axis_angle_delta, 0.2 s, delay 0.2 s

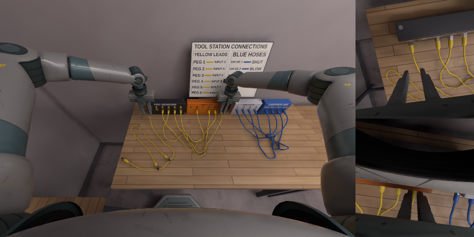R 684 -302 60, -1 0 -100, 0 -100 0, 12. L 625 188 118, 0 0 -100, 0 -100 0, 30. Base. Head 0 52. Camera 133 -1 703, 61 0 -79, 0 -100 0

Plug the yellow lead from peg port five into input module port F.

right position: -0.1 0.1 0.0; rotation: 0.21 -0.95 -0.23 0.2; gripper: 3.0
left position: -0.1 0.0 0.0; rotation: 0.51 -0.86 0.00 0.1
base: 0.0 0.0 0.0
